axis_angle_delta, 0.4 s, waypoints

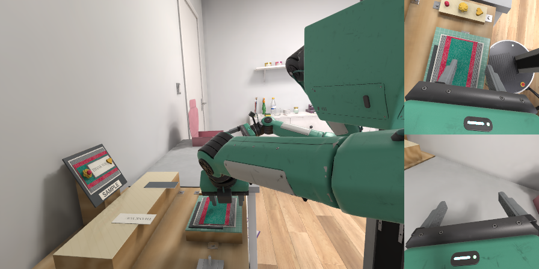R 289 -539 105, 94 -17 -28, -5 -92 38, 110. L 474 -17 61, -21 -56 -80, -94 34 1, 60. Base. Camera 631 518 354, -18 -97 -19, -98 20 -7

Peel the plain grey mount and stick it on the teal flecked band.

right position: 0.0 0.0 0.0; rotation: -0.16 -0.99 0.02 0.1
left position: 4.1 -4.3 3.1; rotation: 0.00 -0.01 1.00 25.8
base: 0.0 0.0 0.0
